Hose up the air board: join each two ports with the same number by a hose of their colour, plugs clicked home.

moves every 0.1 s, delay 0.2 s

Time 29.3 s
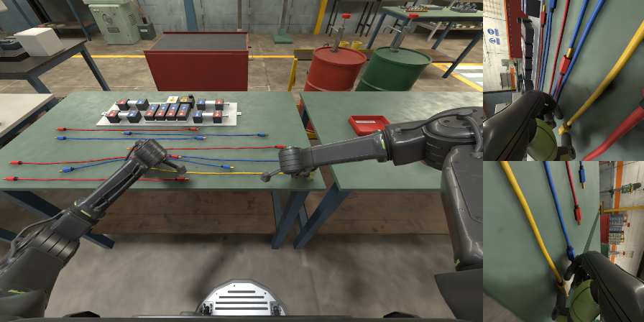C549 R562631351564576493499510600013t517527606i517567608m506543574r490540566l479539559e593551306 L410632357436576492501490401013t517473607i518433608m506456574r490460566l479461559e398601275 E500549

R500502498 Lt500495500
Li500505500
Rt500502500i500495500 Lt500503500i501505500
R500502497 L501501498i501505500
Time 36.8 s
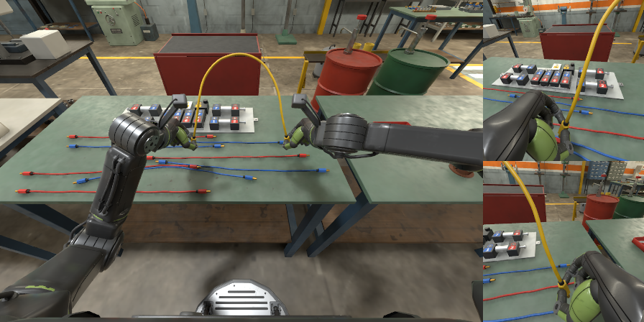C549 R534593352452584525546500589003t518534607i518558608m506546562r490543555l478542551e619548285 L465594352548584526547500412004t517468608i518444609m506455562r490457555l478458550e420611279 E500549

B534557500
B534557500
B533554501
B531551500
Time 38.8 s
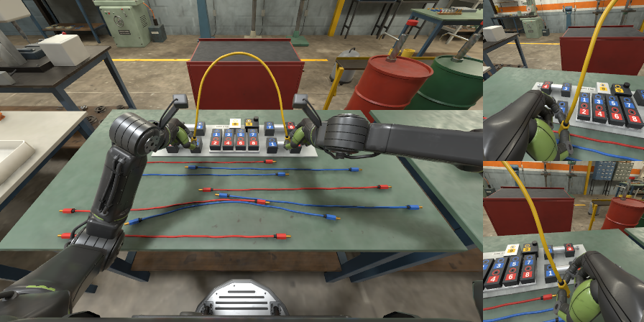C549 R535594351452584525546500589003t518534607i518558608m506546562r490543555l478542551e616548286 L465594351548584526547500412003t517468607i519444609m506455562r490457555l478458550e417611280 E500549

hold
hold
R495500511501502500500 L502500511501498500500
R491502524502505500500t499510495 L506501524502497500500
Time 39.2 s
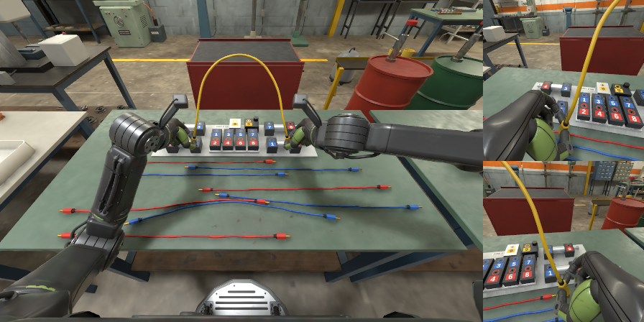C549 R535593351452584525546500589003t518534607i518558608m506546562r490543555l478542551e616548286 L465594351548584526547500412003t517468607i519444609m506455562r490457555l478458550e417611280 E500549

R487504536502508500500 L509503538502495500500t500493495i502513491
R483504545503510501500t500509495 L510504547503493499500i502514491
R482503549504510501500t501510495 L512504549503493499500t500491494i502515490r500500501
R482503549504510500500t501512494i502488493 L512503549503493500500t500489492i503517488
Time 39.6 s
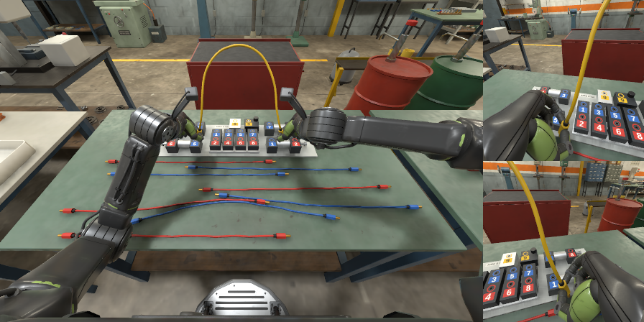C549 R529595367454583533556498583003t517534607i518558608m506546562r490543555l478542551e606550296 L469596367546583531554502416003t517468607i519444609m506455562r490457555l478458550e424608287 E500549

R482504548504511500500t501514493i503487492e457505526 L512502548504493500500t501487492i503518487e520484521
R482506547504510501500t501516491i503485490e455506523 L511502544504494500500t501485491i503520486e510478521
R482509546504507501500t502517490i504484489 L508501533503495500500t502484489i504521484e502478518
R482513543503505500500t502519489i504482488 L504500521502496499500e498483512
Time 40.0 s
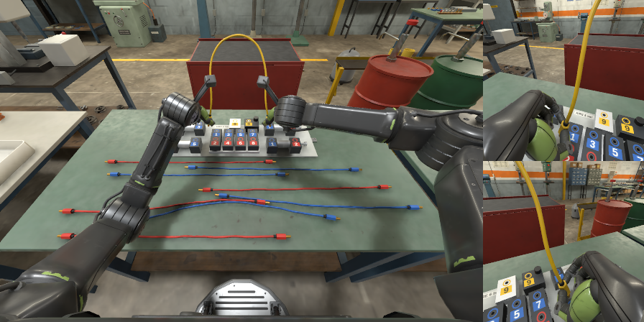C549 R522598389459580543567495574003t517534607i518558608m506546562r490543555l478542551e588552307 L474598388543581539561505421003t517468608i519444609m506455562r490457556l478458551e432601296 E500549

R482518537 L501499509502498499500e498491506
R483519531 L500498501t501485490i504519486r500500499
R484518525 Lt501490494i503515490
R484516521 Lt500494495i502512492m500500499
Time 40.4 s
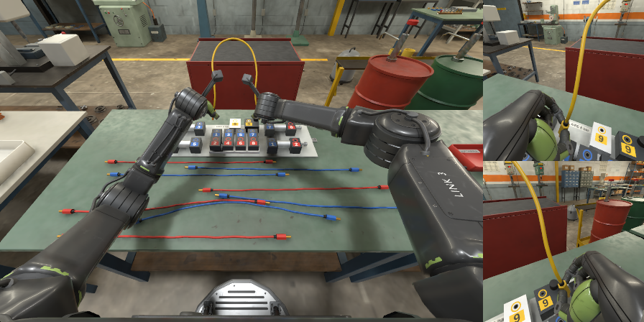C549 R514606406461580546570494571003t517534607i518558608m506546562r490543555l478542551e570558312 L476598394542580542564506423003t517468608i519444609m506455562r490457556l478458551e431596298 E500549

R485512517
R487507514 Lt500494496m501500500
R489503511 Lm500500501
R492501506
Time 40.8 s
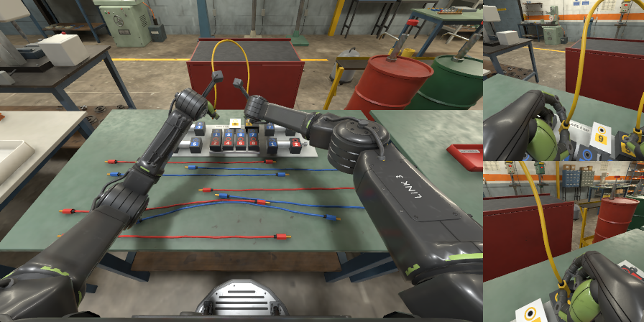C549 R507612415461579547570493571003t517534607i518558608m506546562r490543555l478542551e554563313 L476598394542580542564506423003t516467607i523445609m507455562r490457555l478458550e431597298 E500549

R496499502t502515492i503486491
Rt501510495i502490494r500501499l500500499
Rt501508496i502491495r500501500
hold
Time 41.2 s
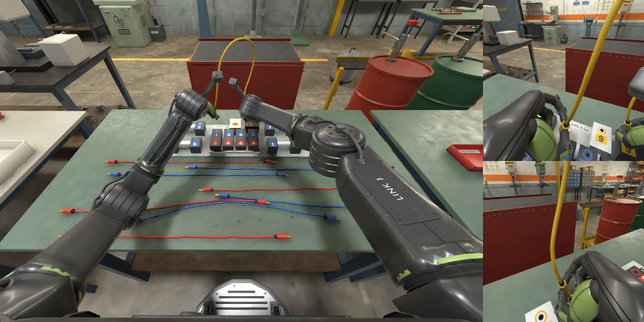C549 R505612417461579547570493571003t517534607i518558608m506546562r490543555l478542550e548564313 L476598394542580542564506423003t516467607i523445609m506455563r490457555l478458550e432597298 E500549

Rl500500501 Lt502494496
hold
R502498497
L501498499
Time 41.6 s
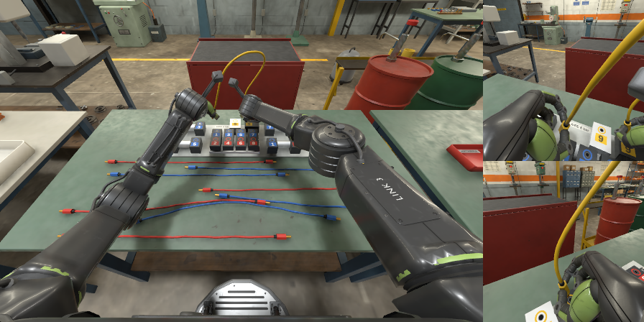C549 R505612417461579547571493571003t517534607i519558608m506546562r490544556l478542551e548564312 L476598394542580542564506423003t517467607i523445609m506455563r490457555l478458550e431597298 E500549

hold
hold
Lt503494496
hold
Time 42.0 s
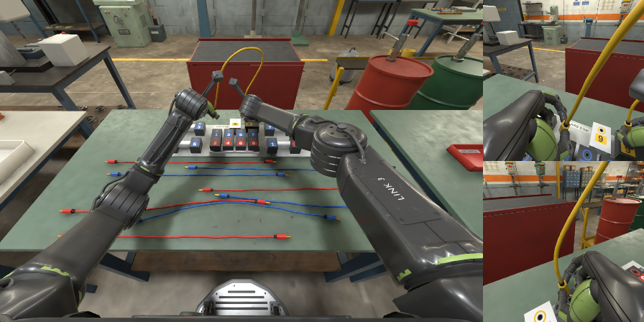C549 R505612417461579547571493571003t517534607i519558608m506546562r490544556l478542551e548564313 L476598394542580542564506423003t517467607i523445609m506455563r490457555l478458550e432596298 E500549

hold
R501500496
R502501494
R503503495
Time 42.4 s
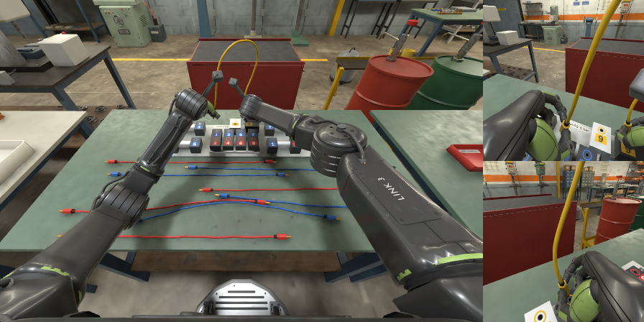C549 R505612416461579547571493571003t517534607i519558608m506546562r490544556l478542551e549564313 L476598394542580542564506423003t519468608i523445609m506455563r490457555l478458550e432596299 E500549

R503505497
R502506497
R502506497
R502504497
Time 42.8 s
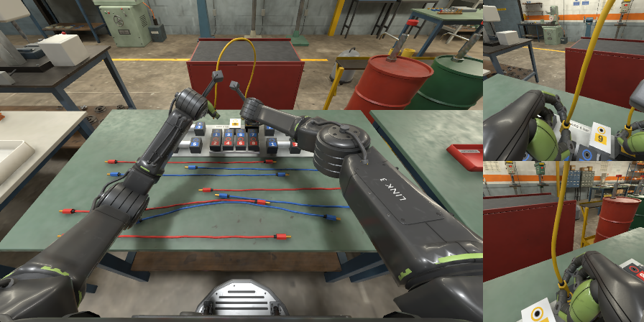C549 R506615416461579547571493571003t517534607i519558608m506546562r490544556l478542551e550565313 L476598394542580542564506423003t519468608i523445609m506455563r490457555l478458550e432596299 E500549

R504502497
R505502496t502510495i501491494
R505502497t502512494i501489493
R504502497t502513493i502488492
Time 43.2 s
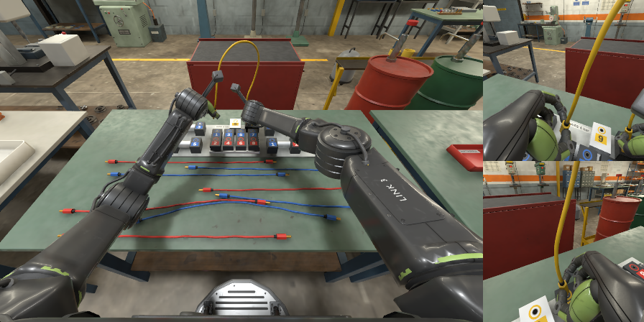C549 R507616415461579547570493571003t518533606i519558608m506546562r490544556l478542551e552565313 L476598394542580542564506423003t519468608i523445609m506455563r490457555l478458550e432597299 E500549

Rt501515492i503486492
Rt501517491i503485491 Lt502493496i498512493
Rt500517491i501484490
hold
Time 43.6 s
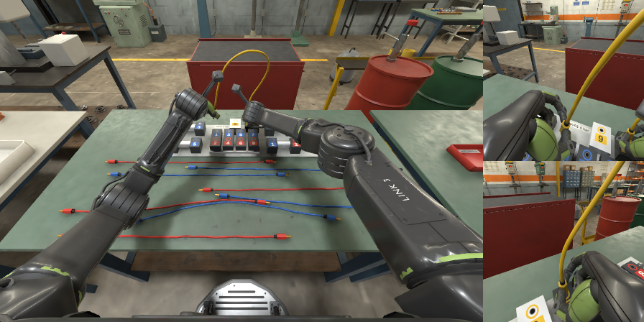C549 R508616415461579547571493571003t520533607i519558607m506546562r490544556l478542551e553565313 L476598394542580542564506423003t519468608i522444609m506455563r490457555l478458550e432597299 E500549

Lt501493495i502510494
R501502498t501523485i504480485m500499501r500499500l501499500
R502505499t501526483i504478483
R502508498i504477483
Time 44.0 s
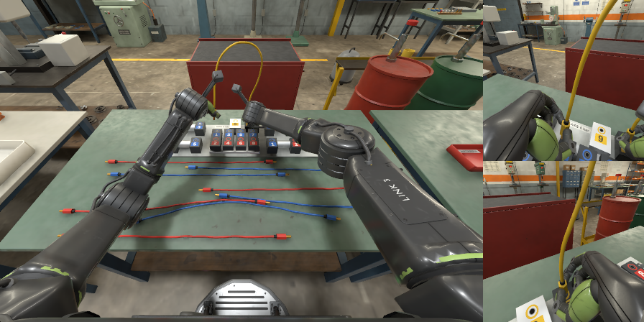C549 R508616415461579547571493571003t520534607i519558607m506545563r490543556l478542551e553565313 L476598395542580542564506423004t522468608i519444609m506455563r490457555l478458550e432596299 E500549

R502510497t501526482
R502508498499501500500 Lt498493495
hold
hold
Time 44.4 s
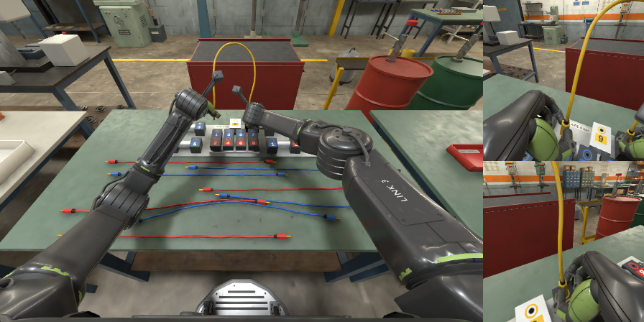C549 R508617415461579547571493570003t520534607i519558607m506545563r490543556l478542551e552566313 L476598395542580542564506423004t521468608i519444609m506455563r490457555l478458550e432597299 E500549

L501499500
R502507498
Rt500518490i503483490
R501504498t500505498i501495498
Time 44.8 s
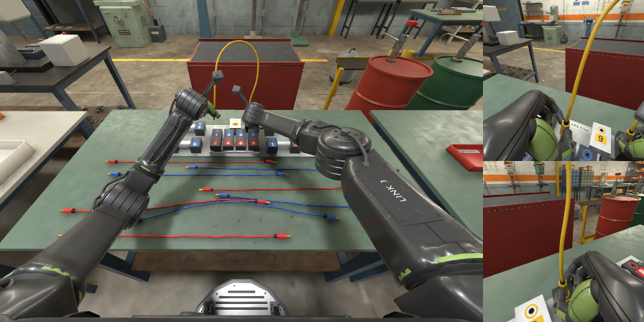C549 R508617416461579547571493570003t521534607i519558607m506545563r490543556l478541551e552566313 L476598395542580542564506423004t521468608i519444609m506455563r490457555l478458550e432596299 E500549

R501502498t500498500i500501500
R500500499500500500500t500496500i500504500
R500499499t499495500i499505500
hold
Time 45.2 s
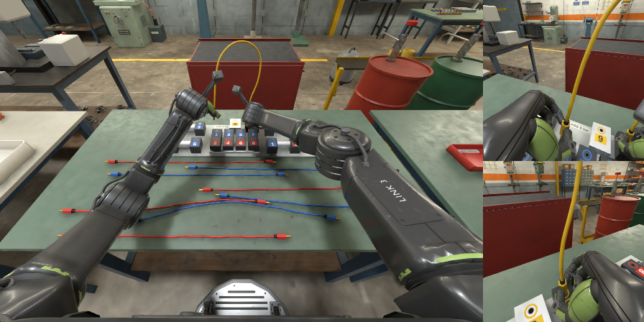C549 R508618415461579547571494570007t521531607i519560607m506545563r490543556l478541551e552566312 L476598395542580542564506423004t521468608i519444609m506455563r490457555l478458550e432596299 E500549

Lt497493495i502511494
Ri500502500m500499503r500499502l500499501
Rt499500500m500500506r500497503l500498505
Rt498501500m500500506r500498506l500499504
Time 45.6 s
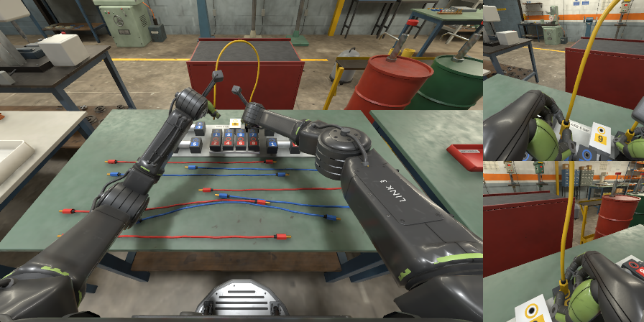C549 R508618415461579547571493570010t520528607i518563607m506544564r490542556l478541551e552566313 L476598394542580542564506423004t520468608i518444609m506455563r490457555l478458550e432596299 E500549

R501498498m500500506r500499504
R500490498m500499505l501499504
R499480499501499500500t499500500r500500502l501499504
R499481499i499500501m500500502
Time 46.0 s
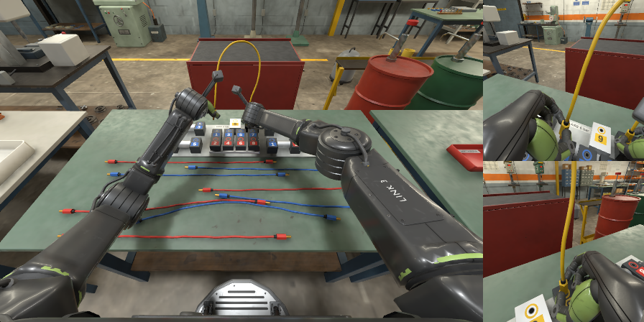C549 R507615415461579547571493570010t518529607i518565607m506543573r490540562l479539557e552565313 L476598394542580542564506423004t519468608i518444609m506455563r490457555l478458550e432596298 E500549

Rr500500502l500500502
Rr500500502
Rt500502500i501497500r500500503
Rt500505500i501494500
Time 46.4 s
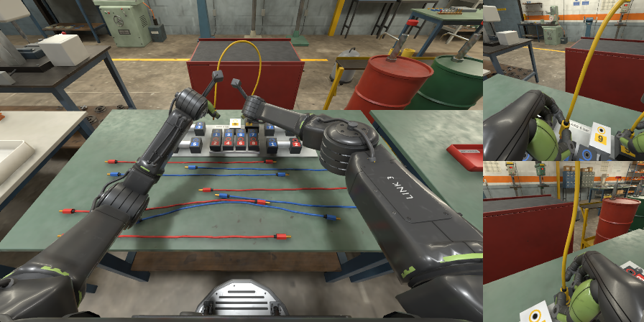C549 R507612415461579547570493571010t518529607i517565608m506544574r490540564l478539559e553563313 L476598394542580542564506423004t519468608i518444609m506455563r490457555l478458550e432596299 E500549

hold
hold
hold
Rt500499499i500499499
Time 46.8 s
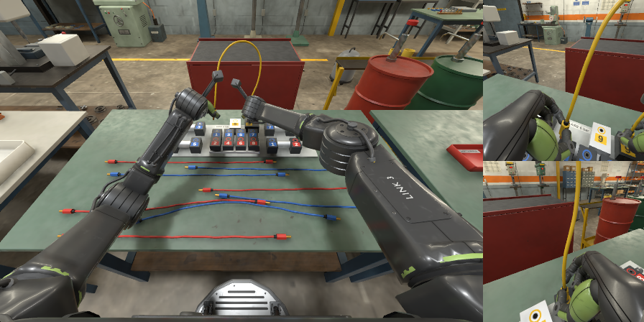C549 R507612415461579547570493571002t518534607i518559608m506544574r490540566l478539560e553563313 L476598394542580542564506423004t519468608i518444609m506455563r490457555l478458550e432596299 E500549

Rt500501498i500496497m500500499r500500499l500500499
R501501498t500501500i500499500m500500501r499500500l501500500
R501505498t500503499i501496499m500500499r500500499l501500499 Lt497493495i502512493
R501506497500500499500t500500501i500501501m500500501r500500501l500500501
R501505497t499501501
R501506497t499501500i500498499r500501500l500501500 Li496510493
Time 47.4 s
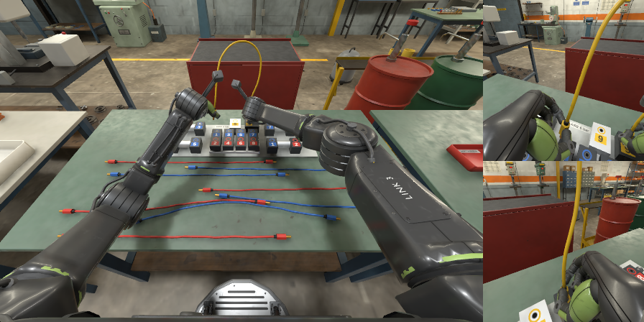C549 R507613415461579547570493571000t518536605i519557607m506543573r490540566l479539559e553564313 L476598394542580542564506423003t518468608i523445609m506455563r490457555l478458550e432596299 E500549

R501509497t499505498i501493497m500500497r500500497l500500498
R501513498499500499500t500509496i502489495l501500497 Lt503494496i494509494
R501516498i502489495m500500497r500500497l501500497
R501520498m500500497r500500497
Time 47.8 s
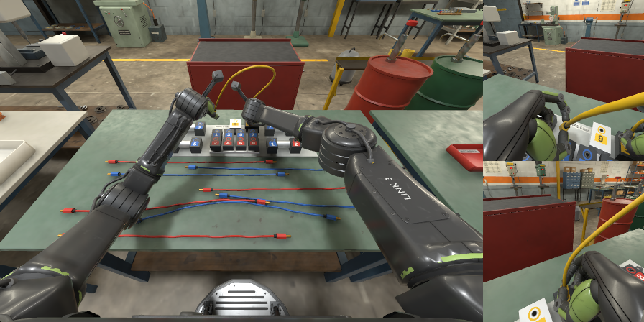C549 R507614416461579548570492571000t520537604i519557606m506543572r490540564l479539558e553564314 L476598395542580542564506423001t514466607i526446609m506455563r490457555l478458550e432596299 E500549

R502522498498500500500m500500497r500500497l501500498 Lt505495496i496511493
R502522498m500500497r500500497l500500498
hold
R500518498498501499500m500500497r500500497l500500498
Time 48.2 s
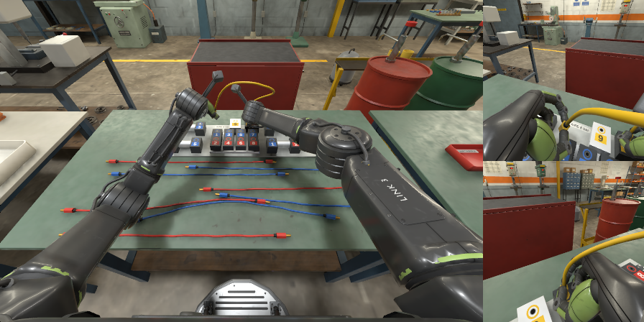C549 R507615416461579547570492571000t521537604i520557606m506544569r490540561l479539555e552566314 L476598395542580542564506423003t517467608i521444610m506455563r490457555l478458550e432596300 E500549

hold
Rm500500497r500501498l500501498
hold
hold
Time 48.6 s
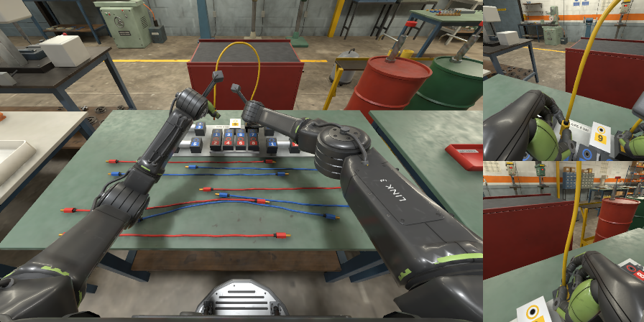C549 R507615416462579548570492571000t521537603i521557606m506544565r490540558l479539553e551566314 L476598396542580542564506423004t520468608i518444609m506455563r490457555l478458550e432596300 E500549

R501513499t499511496i501487495m500501499r499501499l500501499 Lt498493495i502511493
R501507499499500501500t499514494i501485493
R501503499t499509497i501490496m500500502r500500501l500500501
R502498499t498500500i500500499m500500506r500498503l501497503
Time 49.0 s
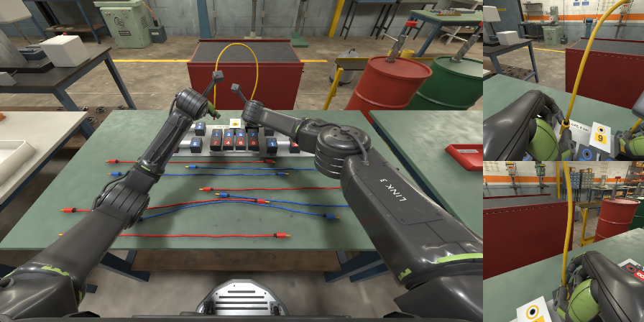C549 R508615416461579547570492571000t520537604i519557606m506544563r490541557l478541552e552565314 L476598395542580542564506423004t520468608i519444609m506455563r490457555l478458550e432596300 E500549

R504495497t498492502i499509501r500499506l500499504
R507491494t498490503i499511501m500500504l500499503
R511486488t499490503i499509501m500500502r500500504l500500502
R513482483t499496500i499503500m500499505l501500502 L502499499
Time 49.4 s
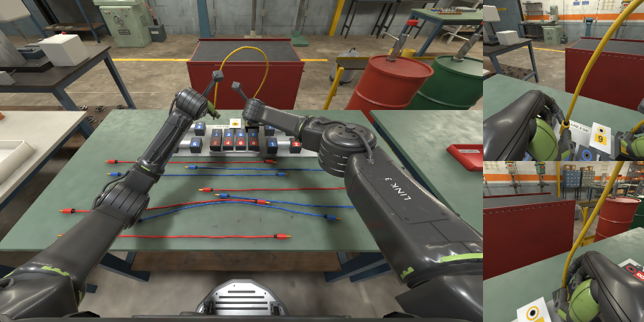C549 R509613414461580547571493571009t518530606i518564607m506544569r490540562l478539556e556563313 L476598394542580542564506423004t519468608i519444609m506455563r490457555l478458550e432596298 E500549

R516479478t500500499r500500502 L508502505499500502500
R519477475m500500503r500500502l500500502 L515507513498500503500
R523478472l500500502 L521512521497499503500
R525480470 L526516526497499504500t498492494i502512492
